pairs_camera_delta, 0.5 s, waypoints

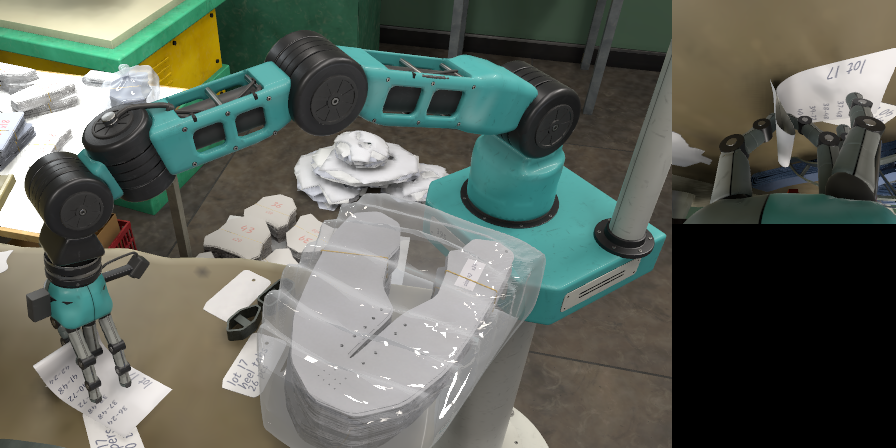R -314 161 821, -15 85 51, 75 43 -51, 0, tips 0 -10 119, 19 67 121, 0 4 120, -19 65 122. Camera 1601, 0 -77 -64

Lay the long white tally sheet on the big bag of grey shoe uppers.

position x=+22 y=-72 z=-44 rotation rx=+2.0 ry=-0.7 rz=+0.9 thumb thumb_x=+0 thumb_y=+1 thumb_z=+1 index index_x=+0 index_y=+6 index_z=-3 middle middle_x=+0 middle_y=+1 middle_z=+2 ring ring_x=+0 ring_y=+8 ring_z=-4
